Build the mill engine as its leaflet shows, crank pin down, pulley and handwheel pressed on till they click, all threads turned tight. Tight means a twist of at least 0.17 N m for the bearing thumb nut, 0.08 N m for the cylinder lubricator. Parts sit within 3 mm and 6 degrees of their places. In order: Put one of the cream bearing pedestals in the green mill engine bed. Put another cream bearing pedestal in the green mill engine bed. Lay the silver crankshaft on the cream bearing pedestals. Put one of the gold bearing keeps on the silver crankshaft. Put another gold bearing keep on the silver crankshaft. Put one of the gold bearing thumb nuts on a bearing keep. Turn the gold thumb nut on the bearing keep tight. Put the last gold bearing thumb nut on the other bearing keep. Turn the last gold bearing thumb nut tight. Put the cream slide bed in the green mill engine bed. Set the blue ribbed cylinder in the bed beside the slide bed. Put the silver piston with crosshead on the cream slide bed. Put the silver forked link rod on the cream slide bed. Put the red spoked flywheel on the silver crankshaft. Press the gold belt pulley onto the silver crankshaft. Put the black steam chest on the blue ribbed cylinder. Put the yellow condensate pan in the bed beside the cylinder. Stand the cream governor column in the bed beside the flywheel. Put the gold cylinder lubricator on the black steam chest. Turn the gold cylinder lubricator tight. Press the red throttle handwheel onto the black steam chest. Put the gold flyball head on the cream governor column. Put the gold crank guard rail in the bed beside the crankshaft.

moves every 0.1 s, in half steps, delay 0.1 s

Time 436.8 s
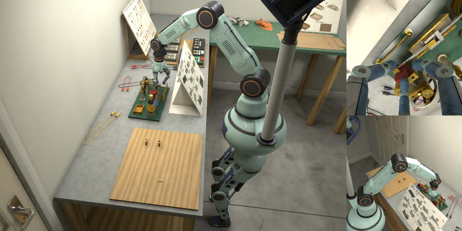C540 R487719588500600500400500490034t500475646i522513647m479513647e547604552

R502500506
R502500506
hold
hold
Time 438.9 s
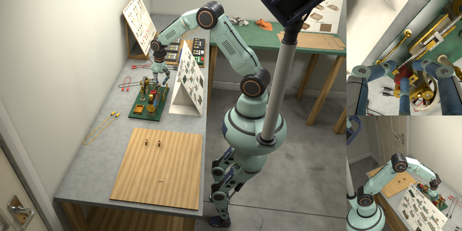C540 R487720588500600500400500491033t500475646i522513647m481512646e546604552

Rm494501502
R499500504
R500500506m493501502
R502502506
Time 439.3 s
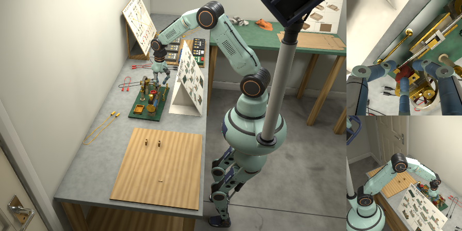C540 R488720588500600500400500491033t500475646i522513647m480512646e546604552

R501502504m493502502
hold
Rm493503502
hold
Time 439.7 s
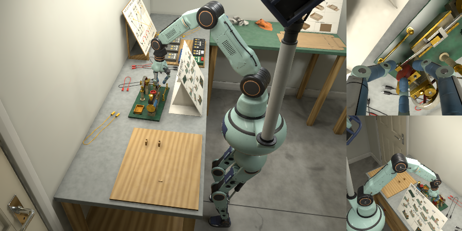C540 R488719589500600500400500491034t500475646i522513647m478511646e547604553

Rm495504502
hold
Rm496504503
R499504502
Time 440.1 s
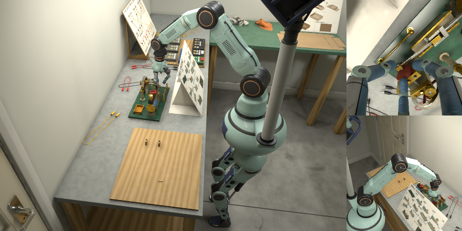C540 R488719589500600500400500491035t500475646i522513647m477511646e547604553

hold
R501504504m496505502
R501504504m496505502
R499504504
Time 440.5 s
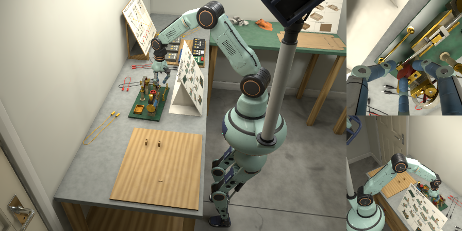C540 R488719590500600500400500491034t500475646i522513647m478512647e547604553

hold
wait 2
R499502502m494505502
R499500502m493505502
R496496501
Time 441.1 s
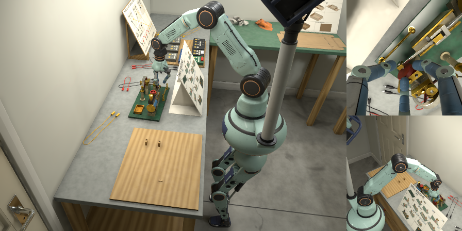C540 R488719590500600500400500491034t500475646i522513647m480512647e547604553

R496494501500498500500
R498496501
R498498501
Rm495502501
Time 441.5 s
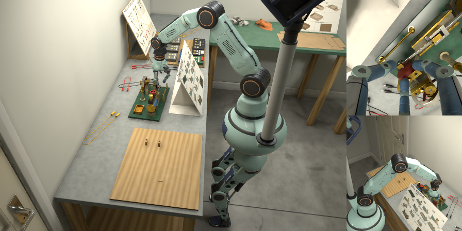C540 R488718590500600500400500490036t500475646i522513647m477514648e547604553

Rm496502500
hold
R498502494m497501500
R499502488
R500504484m499501501
R498506486m503499500
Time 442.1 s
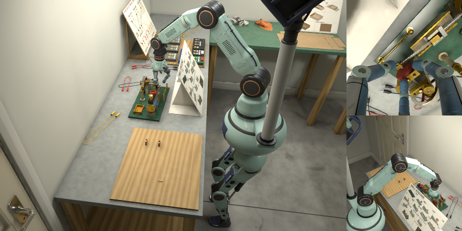C540 R487718588500600500400500490038t500475646i522513647m474515647e547603552

R500508492m504498499
R499508498
R500506500
R500506500m501499500
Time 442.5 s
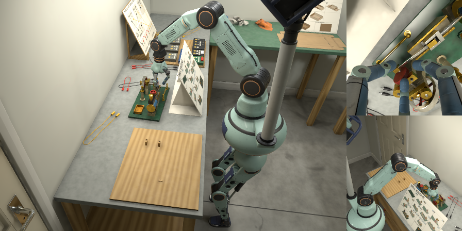C540 R487720587500600500400500490035t500475646i522513647m478513646e546604552

R500506500
hold
R501502504m498500501
hold
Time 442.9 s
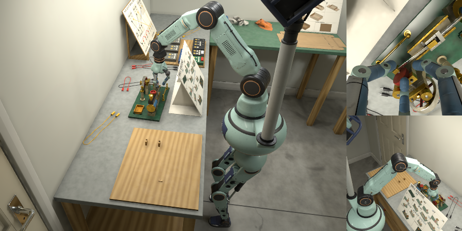C540 R487720587500600500400500490033t500475646i522513647m480512646e546604552

R502500506m497501502
Rm496501502
hold
Rm495502502
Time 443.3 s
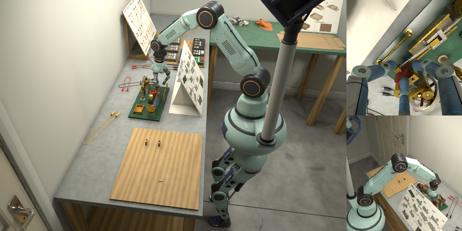C540 R488720588500600500400500490033t500475646i522513647m481511646e546604552

R499502502m494502502
hold
Rm493502502
R501502502m492503502
R501502504
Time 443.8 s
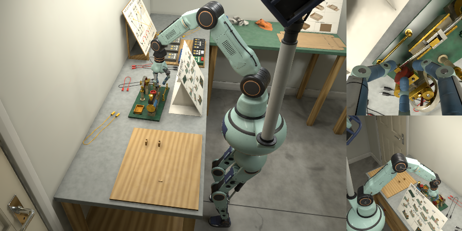C540 R488720588500600500400500490033t500475646i522513647m481511646e546604552

Rm491503503
R499502504
Rm491503503
Rm490504503
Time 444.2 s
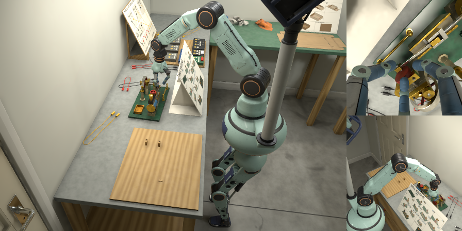C540 R488720588500600500400500490033t500475646i522513647m480511646e546604552

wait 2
R501502502m489504503
R501500504m489505503
R499498504
R499498504m490504503
R501494502
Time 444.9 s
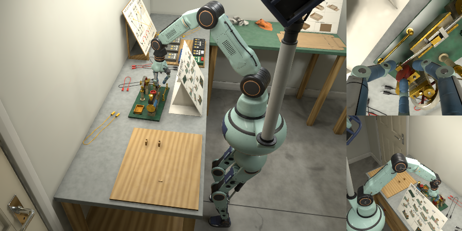C540 R488719589500600500400500490036t500475646i522513647m476513647e547604552

R501490502
R503488505m495502501
R508488508m498501501
R508492506m501500500
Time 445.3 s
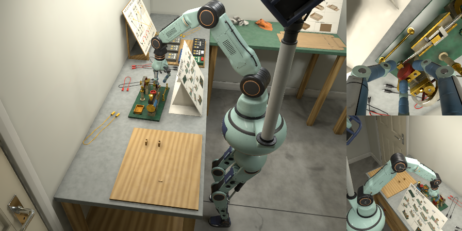C540 R488717590500600500400500490040t500475646i522513647m471515649e548603552

Rm506498499
Rm507497498
hold
R500496500t500494500i505503500m498502499
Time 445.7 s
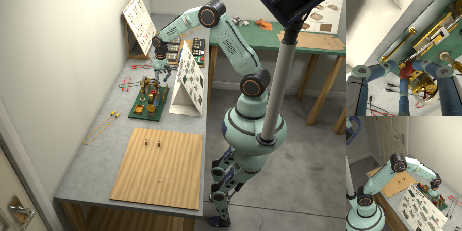C540 R489716590500600500400500490036t500475646i522513647m476513648e548602552

R499480498t500482500i515509500m486509499
R497460497t500482500i516509500m485509500
R494438491
R489422489t500495500
